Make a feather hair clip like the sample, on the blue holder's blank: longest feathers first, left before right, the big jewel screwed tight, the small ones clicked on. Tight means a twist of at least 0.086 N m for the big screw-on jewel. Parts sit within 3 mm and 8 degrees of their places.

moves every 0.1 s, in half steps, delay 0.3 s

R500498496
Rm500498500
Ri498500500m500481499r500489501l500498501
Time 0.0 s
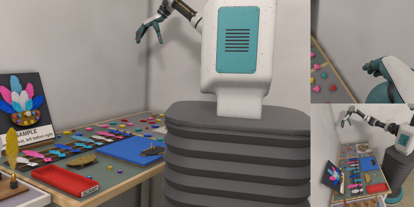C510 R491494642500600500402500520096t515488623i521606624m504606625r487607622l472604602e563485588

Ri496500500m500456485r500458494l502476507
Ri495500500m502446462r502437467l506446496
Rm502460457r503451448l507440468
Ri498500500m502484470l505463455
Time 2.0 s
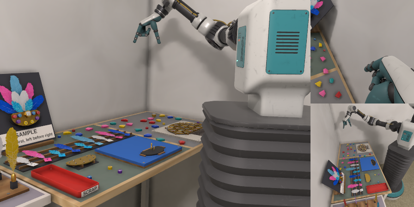C510 R488494635500600500400500502072t515488623i515606624m506544575r490540566l479539560e566485594

hold
hold
hold
hold
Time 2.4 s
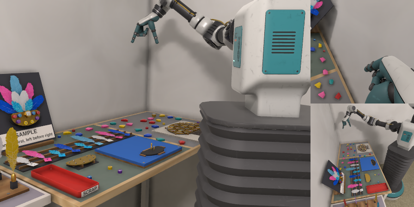C510 R486494634500600500400500502072t515488623i515606624m506544575r490540566l479539560e566485594

hold
hold
R498504495500498500500
R491516491501496498500
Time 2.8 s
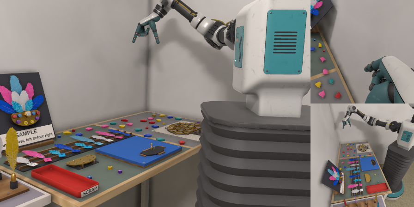C510 R487494635500600500400500502072t515488623i515606624m506544575r490540566l479539560e566485594

R483530486501492498500
R473544478500488496500
R465556472500486496500
R456568464500482496500
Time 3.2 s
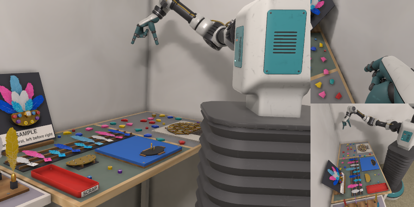C510 R485497634501600500400501499072t515488623i515606624m506544575r490540566l479539560e565487594

R452580458500478496500
R447588448500476496500
R443596437500474496500
R440600426500470496500
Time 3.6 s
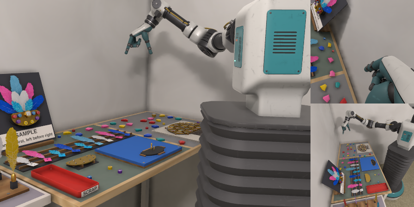C510 R476511627504600500401504487072t515488623i515606624m506544575r490540566l479539560e558497593

R442602415500468496500
R442602406501468498500
R444600398500468500500
R448596391499466502500
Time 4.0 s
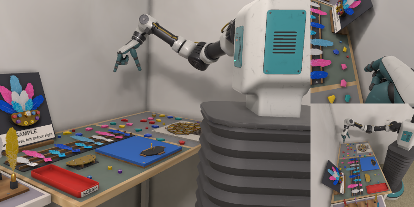C510 R464533613508600501406508467072t515488623i515606624m506544575r490540566l479539560e547512586

R453590387499466502500
R460584387499468502500
R463576384496470503500
R470566385496472503500
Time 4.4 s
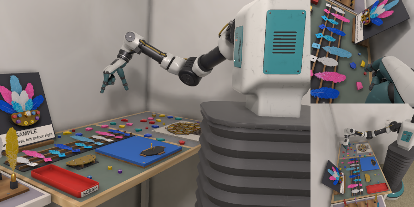C510 R453554591507600503417507445072t515488623i515606624m506544575r490540566l479539560e537527575

R475556392497474505500
R480546400499476506500
R485538407497480505500
R488530418498482504500
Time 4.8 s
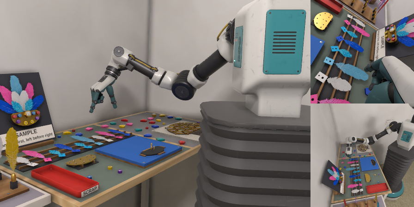C510 R445569568504600502430504429072t515488623i515606624m506544575r490540566l479539560e531539561

R491522433498486504500
R494514449498490504500
R497508464499492502500
R500502479499496502500
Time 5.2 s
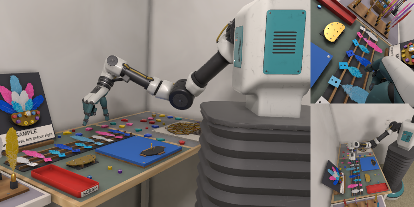C510 R442576551501600501440501420072t515488623i515606624m506544575r490540566l479539560e528545550

hold
hold
hold
hold
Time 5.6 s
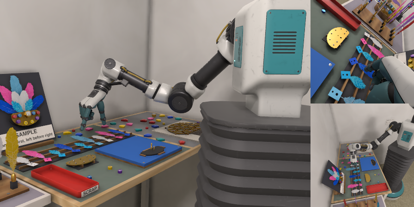C510 R442578546500600500443500418072t515488623i515606624m506544575r490540566l479539560e527547547

hold
hold
R504494497
R504492497
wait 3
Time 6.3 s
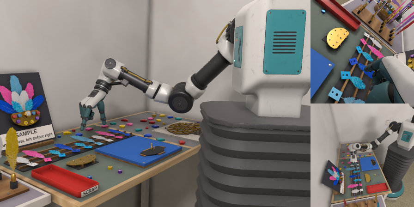C510 R442577546500600500442500418072t515488623i515606624m506544575r490540566l479539560e527547547

R510520494t500511501i500489501
R521542491
R523556492500502500500t500512500i500487499
R515554494t500510496i500487488
R509550496t500512490i500485483
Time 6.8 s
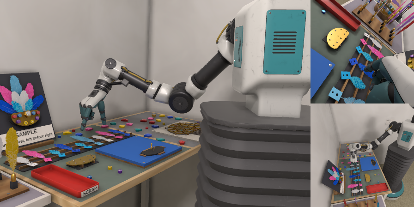C510 R443580546500600500442500418062t515494624i515598625m506544575r490540566l479539560e530549547

R505536496t501513484i501489486
R502518496t501510486i501490493
Rt501511492i501491499
Rt501510497i501495500
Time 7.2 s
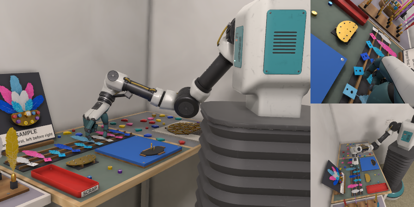C510 R446591545500600500442500419036t515510617i516579611m506544575r490540566l479539560e533552545

Rt500505499i500497500
Rt500501500i500498500
hold
Rt500501500
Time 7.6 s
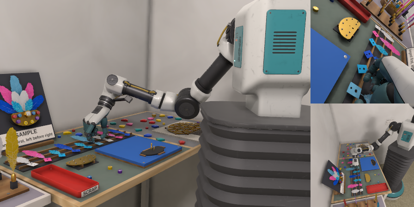C510 R446593545500600500442500419019t517523606i517570608m506544575r490540566l479539560e533552545

R501502498t500503499i501495498m500500499r500501499l500500499
R503510499t500501500i500499500m500500499r500501500
R503514499t500501500i500501500m501500500
R503512499m500500501
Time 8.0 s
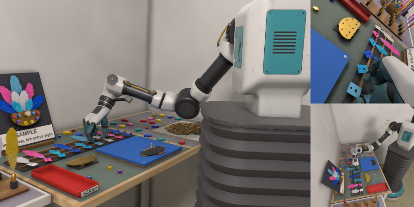C510 R446593545500600500442500419017t517524606i517568608m506544574r490540566l479539560e533552545

R501506498l501500501
hold
R501498498
hold
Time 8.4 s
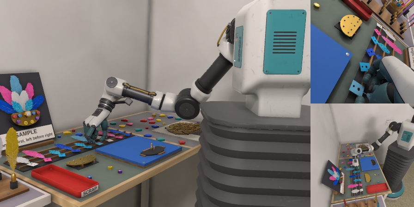C510 R446596545500600500442500419015t517526606i517568608m506544574r490541566l478539559e533552544

hold
Rt501505500i501495500
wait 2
Ri500495500
hold
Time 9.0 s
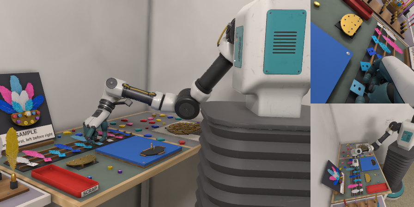C510 R445597545500600500442500419012t517528606i518566607m506544575r490541566l479539560e533552544

Rt500499499i500499499m500500499l500500499
Rt500502498i500497498m500500497r500500497l500500498
Rt500505497i501496497l500500497
Rt500505498m500500497r500500497
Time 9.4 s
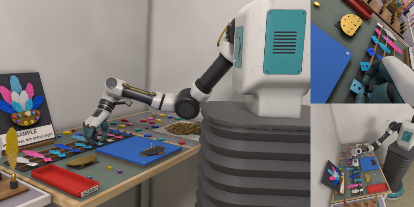C510 R445597545500600500442500419009t518529607i518562608m506544574r490541566l479539560e533552544

Rt500506498i501493498m500500497r500500497l501501497
Rt500505498m500500497r500500497
Rm500500497r500500497l501501498
Rm500500497r500500497l500500498
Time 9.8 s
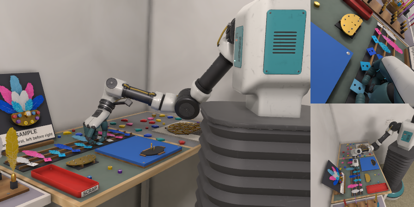C510 R446597545500600500442500419008t518530606i518563607m506544571r490541563l479539557e533552544

hold
R501484498m500500497r500501497l500500498
R504464497
R521450491
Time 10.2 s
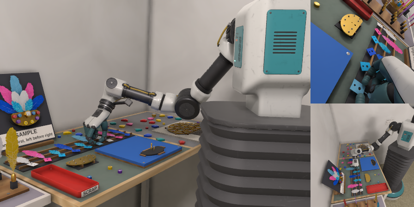C510 R446597545500600500442500419008t518530606i518563608m506544567r491541559l479540554e533552544

R546450482501500498500m500501498r499501499l500501499
R576462469
R597474460501498498500
R611486456
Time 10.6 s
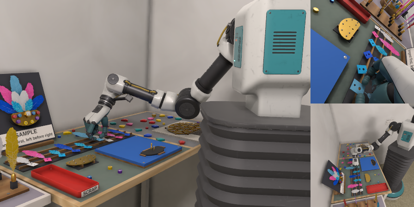C510 R448590544500600500442500419008t518530607i518563608m506544564r491541557l479540552e537553547

R611488456
R610490458
R608490457499498497500
R597490460
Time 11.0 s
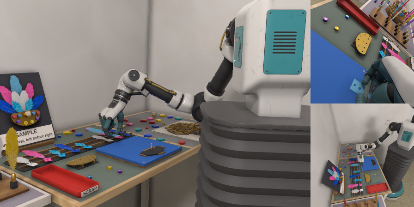C510 R468585537501600501442501418009t518530607i518563608m506545563r490542557l479541551e559557554

R587492463
R566502472
R545514481
R522514489
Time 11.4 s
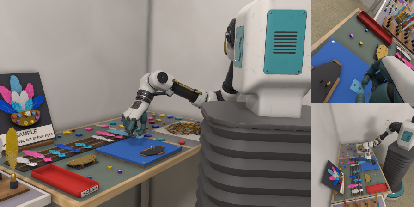C510 R489584529501600501443502418009t518530607i518563608m506545563r490542557l479541551e578551563

R506506494499498497500
hold
hold
R499500497500500500500
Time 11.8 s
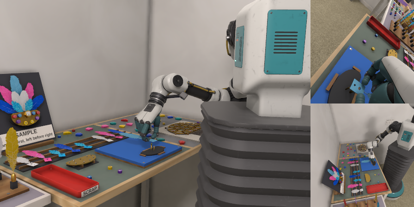C510 R498586525502600501443501418009t518530607i518563608m506545563r490542557l479541551e585550564

R501500498501500503500
R501502498502498505500
R498504499502498505500
R498506499
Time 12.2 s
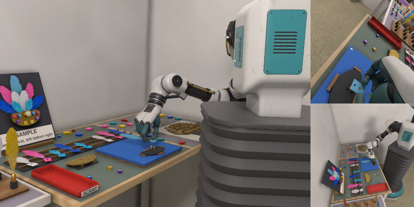C510 R498586525502600500444502418009t518530607i518563608m506545563r490542557l479541551e585550564

R498506499502500501500
R499506497
R499506497
R499506497
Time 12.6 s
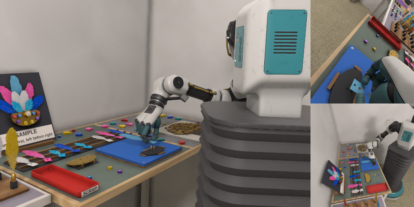C510 R498587526499600501444501417009t518530607i518563608m506545563r490542557l479541551e586550563

R499508497
R499510497
R499510497
R499508497
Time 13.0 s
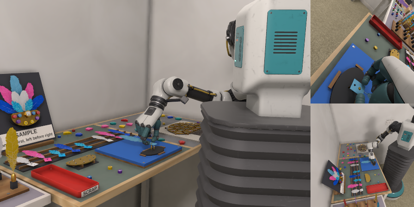C510 R498589526499600502444501417009t518530607i518563608m506545563r490542557l479541551e586552561

R499508497
R498508499
R498508499t499505498i502493496r500501499l500501499
R499508497
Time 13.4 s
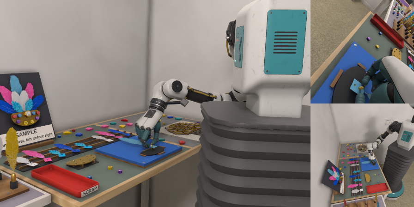C510 R498591526499600502444501417009t518530607i518563608m506545563r490542557l479541551e587553559

R499508497
hold
hold
R501498498
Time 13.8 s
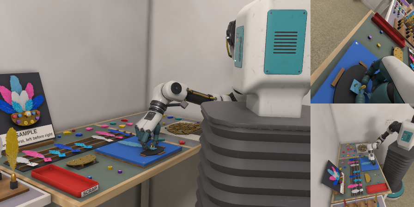C510 R497594526499600502444501417009t517530607i519562608m506545563r490543556l478542551e587555557

hold
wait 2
R498498499500508500500
R498498499500514500500
R499498497500512500500
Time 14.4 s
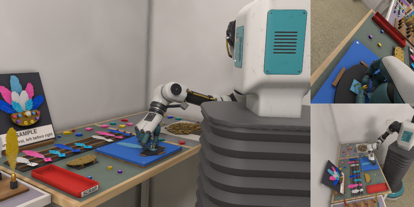C510 R498594526499600502444501417009t517530607i519562608m506545563r490543556l478542551e587555557

hold
hold
hold
hold
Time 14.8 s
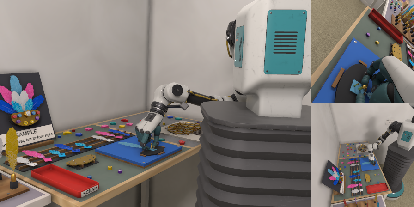C510 R498594526499600502438501421009t517530607i519562608m506545563r490543556l478542551e589555556

R496498498
R496500498
hold
hold
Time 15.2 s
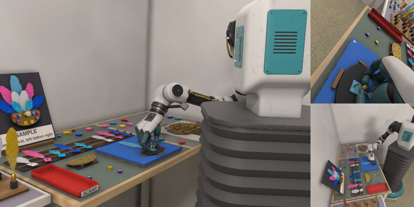C510 R497594526499600502438501421009t517530607i519562607m506545563r490543556l478542551e588555555

Rt500503499i500497499
Rt500500501i500499500
Rt500498500i500502500
R496496498t500495501i500505500
R499480497t500495500
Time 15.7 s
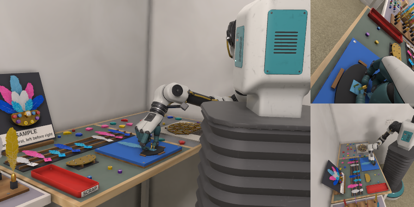C510 R497594526499600502438501421009t517530607i519562608m506545563r490543556l478542551e588555555

R496460495m500500501
R480446491500502500500t500500499i499502500m500499505r500499502l500499501
R456444485500506500500m500500506r500498506l501498505
R431466476500510500500i499501500m500500506r500499505l500498504
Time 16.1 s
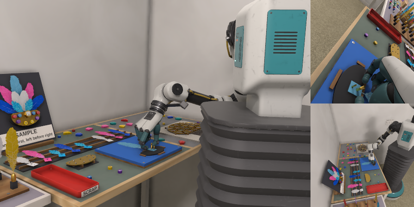C510 R497591526499600502438501421016t517525608i519567608m506545563r490543556l478542551e587554558

R410490469500514500500i499500500m500500506r500499503l501499506
R398504462500514500500m500499505r500498503
R391504461500516500500r500498503l501499504
R389504462500516500500r500499503l500500502
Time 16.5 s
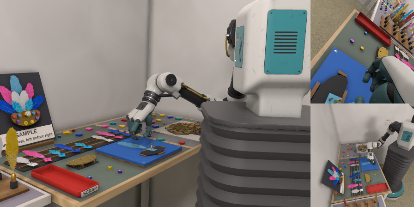C510 R484584522499600501433500426015t517526607i518568608m506544571r490541561l478540556e572564543

R389504462500516500500l500500501
R390504463500516500500r500501501
R390504463502518501500r500501501
R389504462501518503500r500501501
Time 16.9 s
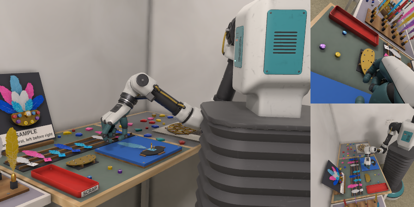C510 R461585514500600500426500433015t517526607i517568608m506543574r490539565l479539559e549566519

R390504463501516503500
R390504464501516503500
R391504465501518503500
R401508468501518503500
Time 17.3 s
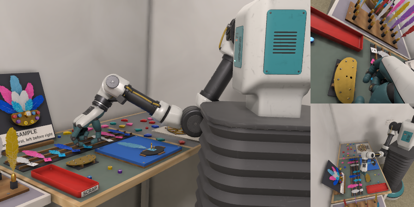C510 R438587506501600500418500442015t517526607i517568608m506543574r490540566l479539559e531559508

R414510473501514503500
R439520482501510503500
R464530491
R486528497
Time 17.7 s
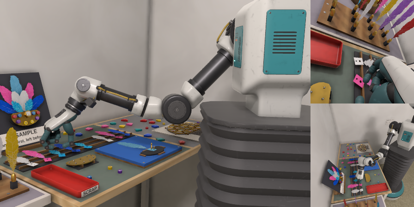C510 R417589499501600500413501451015t517526607i517568608m506543574r490540566l479539559e515546502

hold
hold
hold
hold
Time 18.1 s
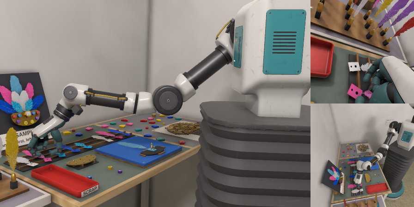C510 R412593497500600500412500453015t517526607i517568608m506543574r490540566l479539559e511542502

hold
hold
R504496500
hold
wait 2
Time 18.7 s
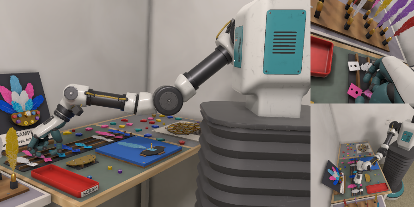C510 R412593498500600500412500453015t517526607i517568608m506543574r490540566l479539559e511543502

R503506499500502500500
R504512500
R505516498500502500500
R504512497
hold
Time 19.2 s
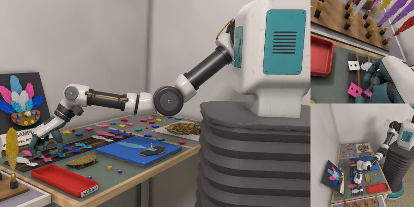C510 R413594498500600500411500454015t517526607i517568608m506543574r490540566l479539559e512543502

hold
Rt501505500i501496501
hold
Ri500495500
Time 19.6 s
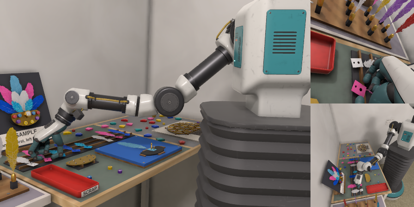C510 R413597498500600500411500455015t517526607i517568607m506543574r490540566l479539559e512543502

Ri500495500
Rt500501499i500495500
Rt499499499i500499500
R503500499t500502498i501498499m500500498r500500498l500500499
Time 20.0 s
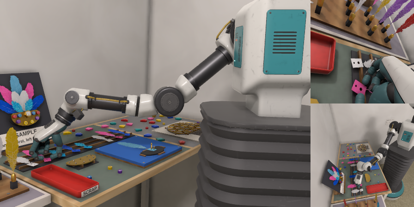C510 R413597498500600500411500455008t518530607i518563608m506543574r490540566l479539559e512543502

Rt500505497i501496497m500500497r500500497l501500497
Rm500500497r500500497
Rt501506498i501493498m500500497r500500497l501501497
Rm500500497r500500497
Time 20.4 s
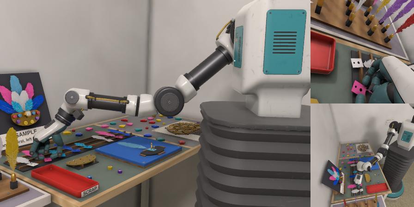C510 R413597498500600500411500455008t518530606i518563607m506543572r490540564l479539558e512543502

Rm500500497r500500497l500500498
Rt500506497m500500497r500500497l500500498
hold
R503490499m500500497r500501497l500501498
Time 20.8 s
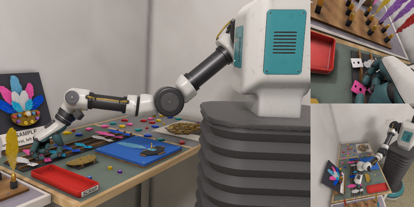C510 R413597498500600500411500455008t518530607i518562608m506543568r490540560l479540555e512543502

R503472499
R514454503500498500500
R538448510500494500500m500501498r499501499l500501498
R567458519500490500500
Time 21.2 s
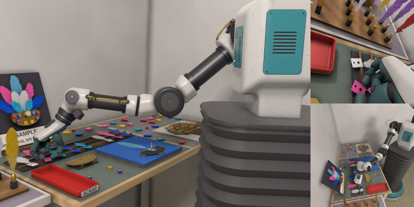C510 R413595498500600500411500455008t518530607i518562608m506543565r490541557l479541552e512543502

R593474526498486499500
R608486532499482497500r500502499
R611492534499482497500
R611492534499480497500
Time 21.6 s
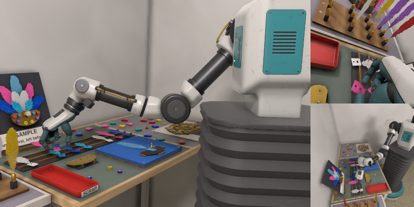C510 R425587502500600499414499449008t518530607i518563608m506544563r490542556l478542551e522552504

R611492534499480497500
R610492533499482497500
R610492533499482497500
R611492534499480497500
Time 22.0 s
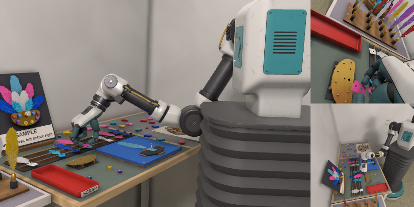C510 R448586509500600499422500438008t518530607i518563608m506544563r490543556l478542551e538562512

R610492536498480499500
R610492536498482499500
R609492535499482497500
R602494531499482497500
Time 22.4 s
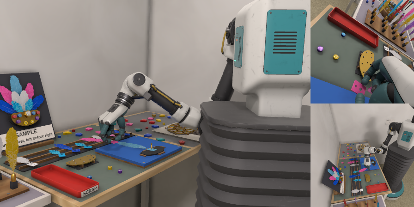C510 R470584516501600499430500428008t518530607i518563608m506544563r490543556l478542551e557567528

R588496526498484499500
R570502518498488499500
R547512510
R525514505
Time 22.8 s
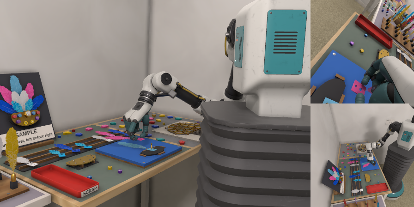C510 R491584523501600499440500420008t518530607i518563608m506544563r490543556l478542551e578557556

R509508500
hold
hold
hold
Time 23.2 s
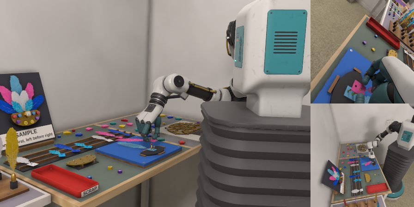C510 R498586525502600499442500419008t518530607i518563608m506544563r490543556l478542551e586548566

hold
Rt500505498i501493496m500501500
R497500496
hold
hold
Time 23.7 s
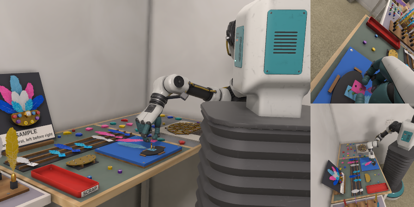C510 R498586525502600499442500419009t518530607i518562608m506545563r490543556l478542551e586548566

hold
R498500499503498499500
R498502499508498502500
R498504499509500505500
